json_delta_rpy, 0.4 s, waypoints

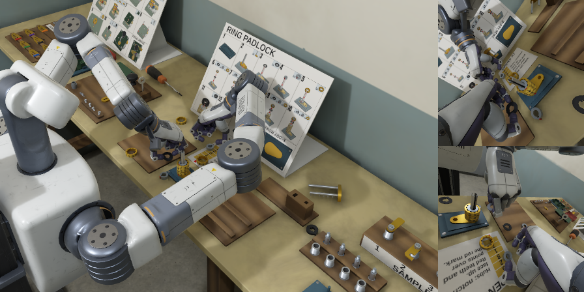R 552 42 19, -13 -9 -99, -57 82 0, 20, tips 16 23 107, 17 71 107, 6 44 74, -10 40 66, -21 40 60. L 413 62 33, -4 18 -98, -98 20 7, 13, tips 18 -26 107, 18 -66 108, 6 -43 68, -10 -40 61, -21 -39 56. Base. Camera -173 -817 952, 51 57 -64, 76 -65 1

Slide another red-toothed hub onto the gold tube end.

{"right": {"position": {"x": 0.1, "y": 0.0, "z": -0.1}, "thumb": {"thumb_x": -0.3, "thumb_y": -0.5, "thumb_z": -0.3}, "index": {"index_x": -0.3, "index_y": 0.7, "index_z": -0.1}, "middle": {"middle_x": 0.0, "middle_y": 0.0, "middle_z": 0.1}, "ring": {"ring_x": -0.1, "ring_y": 0.4, "ring_z": -0.3}, "little": {"little_x": -0.2, "little_y": 0.1, "little_z": -0.1}}, "left": {"position": {"x": 3.6, "y": -16.4, "z": 33.5}, "rotation": {"roll": -13.7, "pitch": -3.7, "yaw": 23.9}, "grip": 0.10, "thumb": {"thumb_x": -1.2, "thumb_y": -1.8, "thumb_z": -1.1}, "index": {"index_x": 0.9, "index_y": 4.7, "index_z": -1.7}, "middle": {"middle_x": 0.0, "middle_y": -1.0, "middle_z": -1.0}, "ring": {"ring_x": 0.0, "ring_y": -1.0, "ring_z": -1.3}, "little": {"little_x": 0.4, "little_y": -1.0, "little_z": -1.3}}, "base": {"forward": 0.0, "left": -0.2, "turn_left": 0.0}}
